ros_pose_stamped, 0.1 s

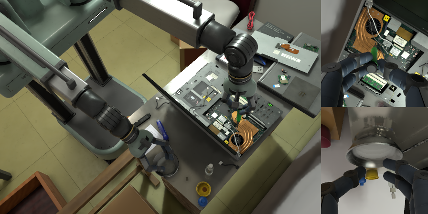R 681 -124 45, 70 10 -71, -15 99 -1, 26, tips 0 -22 146, 12 21 146, -12 21 147. L 786 140 139, 19 -1 -98, -93 -30 -18, 6, tips 0 11 145, 12 -11 146, -12 -13 146. Camera 864 -259 828, -36 32 -87, 78 62 -10
right_pose: {position: {x: 0.6807, y: -0.1237, z: 0.0452}, orientation: {x: -0.070, y: 0.921, z: 0.025, w: 0.383}}
right_gripper: {position: 0.0262}
right_thumb: {thumb_x: 0.0000, thumb_y: -0.0222, thumb_z: 0.1455}
right_index: {index_x: 0.0115, index_y: 0.0209, index_z: 0.1465}
right_middle: {middle_x: -0.0115, middle_y: 0.0215, middle_z: 0.1468}
left_pose: {position: {x: 0.7861, y: 0.1401, z: 0.1390}, orientation: {x: -0.803, y: 0.587, z: -0.080, w: 0.055}}
left_gripper: {position: 0.0062}
left_thumb: {thumb_x: 0.0000, thumb_y: 0.0112, thumb_z: 0.1452}
left_index: {index_x: 0.0115, index_y: -0.0110, index_z: 0.1456}
left_middle: {middle_x: -0.0115, middle_y: -0.0134, middle_z: 0.1462}

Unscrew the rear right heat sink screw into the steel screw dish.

right_pose: {position: {x: 0.6812, y: -0.1237, z: 0.0448}, orientation: {x: -0.070, y: 0.921, z: 0.025, w: 0.383}}
right_gripper: {position: 0.0260}
right_thumb: {thumb_x: 0.0000, thumb_y: -0.0220, thumb_z: 0.1455}
right_index: {index_x: 0.0115, index_y: 0.0211, index_z: 0.1463}
right_middle: {middle_x: -0.0115, middle_y: 0.0212, middle_z: 0.1467}
left_pose: {position: {x: 0.7834, y: 0.1395, z: 0.1353}, orientation: {x: -0.957, y: 0.275, z: -0.093, w: 0.025}}
left_gripper: {position: 0.0000}
left_thumb: {thumb_x: 0.0000, thumb_y: -0.0033, thumb_z: 0.1384}
left_index: {index_x: 0.0115, index_y: -0.0006, index_z: 0.1415}
left_middle: {middle_x: -0.0115, middle_y: 0.0005, middle_z: 0.1406}
